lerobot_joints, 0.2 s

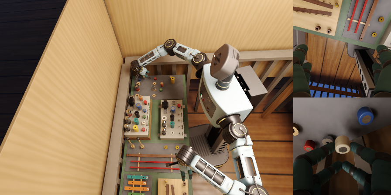R joints 62 66 -84 69 -109 85 -129, 413 -554 888, -28 -29 -92, 72 -69 0, 19, tips 19 -16 130, 19 19 131, -19 6 127, -19 -6 127. L joints 103 85 -88 133 -79 100 -41, 340 299 1119, 0 0 -100, 0 -100 0, 112, tips 19 66 131, 19 -66 131, -19 -66 131, -19 66 131. Torso joints 782. Base. Camera 447 482 2176, 0 -53 -85, -97 19 -12
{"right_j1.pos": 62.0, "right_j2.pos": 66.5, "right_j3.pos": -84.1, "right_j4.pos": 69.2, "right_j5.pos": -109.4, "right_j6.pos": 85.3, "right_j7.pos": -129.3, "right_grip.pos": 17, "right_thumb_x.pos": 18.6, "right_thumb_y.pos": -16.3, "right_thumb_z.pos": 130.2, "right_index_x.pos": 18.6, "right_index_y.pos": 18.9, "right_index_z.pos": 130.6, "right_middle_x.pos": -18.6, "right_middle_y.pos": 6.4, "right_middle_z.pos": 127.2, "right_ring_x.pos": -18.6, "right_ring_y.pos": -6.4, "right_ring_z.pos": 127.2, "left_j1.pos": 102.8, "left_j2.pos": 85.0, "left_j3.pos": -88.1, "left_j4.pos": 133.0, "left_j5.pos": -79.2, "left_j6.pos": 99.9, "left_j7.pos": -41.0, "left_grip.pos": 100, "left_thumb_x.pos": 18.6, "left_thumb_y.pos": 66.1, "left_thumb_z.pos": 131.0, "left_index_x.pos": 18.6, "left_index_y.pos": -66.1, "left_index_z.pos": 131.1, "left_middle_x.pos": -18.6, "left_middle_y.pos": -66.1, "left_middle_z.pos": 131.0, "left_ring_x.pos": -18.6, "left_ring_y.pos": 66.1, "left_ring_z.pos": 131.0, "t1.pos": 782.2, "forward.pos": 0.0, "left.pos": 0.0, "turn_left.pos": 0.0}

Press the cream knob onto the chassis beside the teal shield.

{"right_j1.pos": 65.5, "right_j2.pos": 71.4, "right_j3.pos": -82.3, "right_j4.pos": 83.0, "right_j5.pos": -108.4, "right_j6.pos": 93.7, "right_j7.pos": -121.5, "right_grip.pos": 4, "right_thumb_x.pos": 18.6, "right_thumb_y.pos": -6.7, "right_thumb_z.pos": 126.9, "right_index_x.pos": 18.6, "right_index_y.pos": 2.9, "right_index_z.pos": 125.6, "right_middle_x.pos": -18.6, "right_middle_y.pos": 2.8, "right_middle_z.pos": 124.9, "right_ring_x.pos": -18.6, "right_ring_y.pos": -2.8, "right_ring_z.pos": 125.0, "left_j1.pos": 102.8, "left_j2.pos": 85.0, "left_j3.pos": -88.0, "left_j4.pos": 133.0, "left_j5.pos": -79.2, "left_j6.pos": 99.9, "left_j7.pos": -41.0, "left_grip.pos": 100, "left_thumb_x.pos": 18.6, "left_thumb_y.pos": 66.1, "left_thumb_z.pos": 131.0, "left_index_x.pos": 18.6, "left_index_y.pos": -66.1, "left_index_z.pos": 131.0, "left_middle_x.pos": -18.6, "left_middle_y.pos": -66.1, "left_middle_z.pos": 131.0, "left_ring_x.pos": -18.6, "left_ring_y.pos": 66.1, "left_ring_z.pos": 131.0, "t1.pos": 782.1, "forward.pos": 0.0, "left.pos": 0.0, "turn_left.pos": 0.0}
